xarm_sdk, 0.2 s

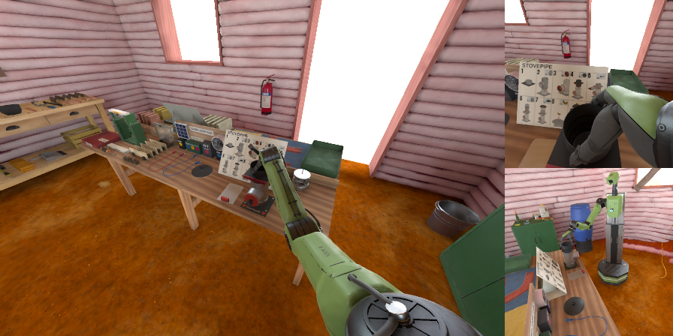R 719 -364 249, 47 23 -85, 48 -88 2, 94, tips 17 -6 125, 21 104 124, 4 102 125, -13 99 121. Base. Head -26 36. Camera 121 -38 733, 73 -35 -58, -43 -90 0
arm.set_servo_cartesian([719.4, -364.3, 249.0, 178.5, -31.4, 29.4])
arm.set_gripper_position(833)
arm.move_thumb(17.3, -5.6, 124.6)
arm.move_index(21.4, 104.5, 124.3)
arm.move_middle(4.3, 102.5, 125.0)
arm.move_ring(-12.7, 98.7, 121.2)
base.move(0.0, 0.0, 0.0)
head.move(-25.7, 36.1)

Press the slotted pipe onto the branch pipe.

arm.set_servo_cartesian([718.4, -361.0, 244.6, 179.7, -30.4, 28.9])
arm.set_gripper_position(705)
arm.move_thumb(17.4, 45.1, 122.2)
arm.move_index(20.1, 72.1, 127.7)
arm.move_middle(4.7, 81.9, 124.3)
arm.move_ring(-12.7, 91.3, 122.1)
